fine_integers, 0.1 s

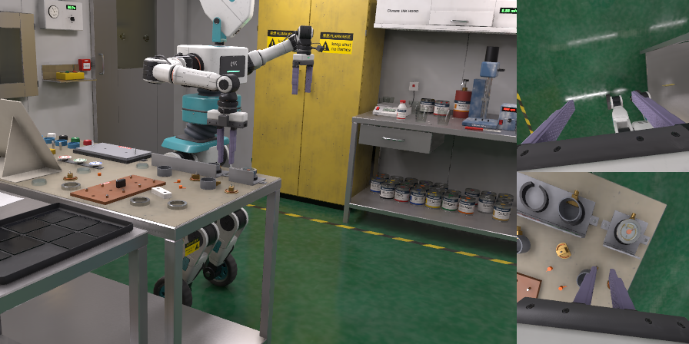R 462 -512 93, -1 1 -100, 98 22 0, 28. L 382 219 272, 0 0 -100, 0 -100 0, 128. Base. Camera 1421 -1969 512, -48 84 -25, 86 50 5
46165,-51175,9255,-19577,-24409,-86,2809,38203,21947,27188,31415,6,20,12800,0,0,0

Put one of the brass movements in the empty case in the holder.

49881,-54414,8455,-18035,-25775,-23,2809,38204,21951,27188,31410,8,4,12800,8,5,0
